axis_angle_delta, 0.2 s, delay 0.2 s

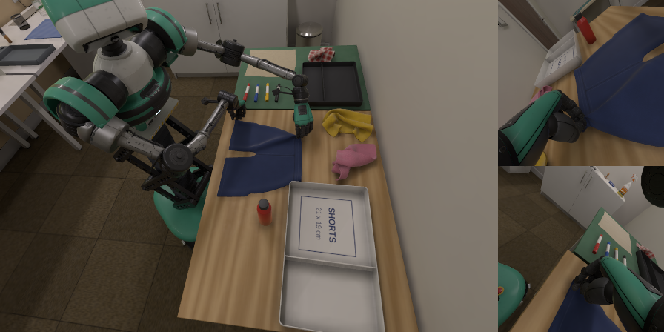R 276 229 42, 1 -5 -100, -27 96 -5, 0, tips 16 61 115, 24 46 122, 4 48 123, -12 49 122, -28 51 109. L 583 227 33, 1 -5 -100, -42 91 -5, 0, tips 16 -48 121, 16 -61 126, 4 -54 124, -12 -51 122, -27 -53 109. Base. Camera 734 -510 876, -29 50 -82, 93 37 -10

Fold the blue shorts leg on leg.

right position: 0.3 -0.3 0.0; rotation: 0.96 0.28 -0.01 1.0; thumb: -0.1 -1.4 0.6; index: -0.2 0.4 0.1; middle: 0.0 0.4 0.1; ring: 0.0 0.5 0.0; little: 0.0 0.6 0.0
left position: 0.0 0.0 0.0; thumb: 0.4 -2.4 -1.4; index: 0.4 2.5 -1.0; middle: 0.1 0.8 -0.3; ring: 0.0 0.1 0.0; little: 0.0 0.0 0.0
base: 0.0 0.0 0.0
